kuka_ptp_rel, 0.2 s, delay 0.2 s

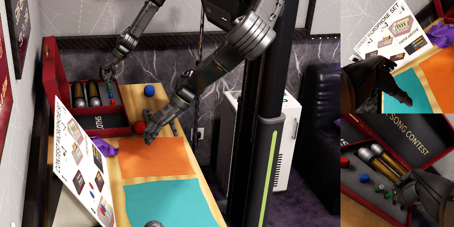R joints 9 72 -59 87 6 -20 84, 392 -466 72, -1 1 -100, 98 -19 -1, 6, tips 12 29 104, 20 47 105, 5 48 105, -9 36 47, -18 35 43. L joints 89 52 -141 122 8 -55 114, 415 225 177, 0 0 -100, -100 0 0, 81, tips 13 10 103, 18 -89 104, 3 -90 105, -11 -90 102, -24 -88 86. Torso joints 925. Base. Camera 883 1353 911, -35 -81 -47, -92 39 3

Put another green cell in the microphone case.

R: PTP_REL {A1 0.24, A2 -0.23, A3 -0.15, A4 -0.36, A5 0.19, A6 0.12, A7 -0.27}
R: GRIP(0.0)
